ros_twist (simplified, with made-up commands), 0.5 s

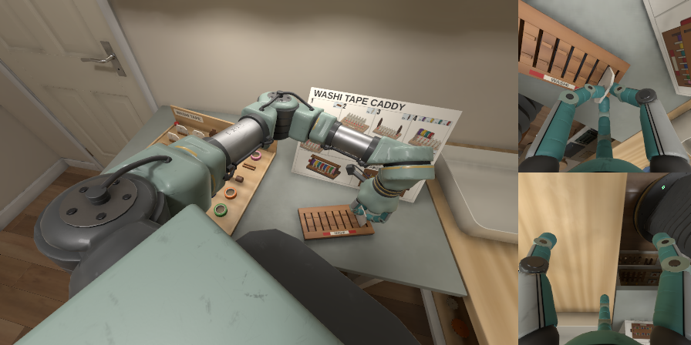R 303 -470 150, 0 0 -100, 0 100 0, 142, tips 0 -82 147, 71 41 147, -71 41 147. L 481 0 74, 14 -1 -99, 95 27 13, 10, tips 0 15 147, 6 -4 144, -14 -9 148. Base. Head 42 52. Camera 81 47 594, 46 41 -78, 66 -75 0

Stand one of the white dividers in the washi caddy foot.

right_twist: {linear: {x: 0.000, y: 0.000, z: 0.000}, angular: {x: 0.00, y: 0.00, z: 0.00}}
right_gripper: {position: 0.142}
right_thumb: {thumb_x: 0.000, thumb_y: 0.000, thumb_z: 0.000}
right_index: {index_x: 0.000, index_y: 0.000, index_z: 0.000}
right_middle: {middle_x: 0.000, middle_y: 0.000, middle_z: 0.000}
left_twist: {linear: {x: -0.001, y: -0.001, z: -0.011}, angular: {x: 0.01, y: -0.01, z: 0.00}}
left_gripper: {position: 0.000}
left_thumb: {thumb_x: 0.000, thumb_y: 0.000, thumb_z: 0.000}
left_index: {index_x: 0.000, index_y: 0.000, index_z: 0.000}
left_middle: {middle_x: 0.000, middle_y: 0.000, middle_z: 0.000}
cmd_vel: {linear: {x: 0.000, y: 0.000}, angular: {z: 0.000}}
head: {pan: 0.00, tilt: 0.00}
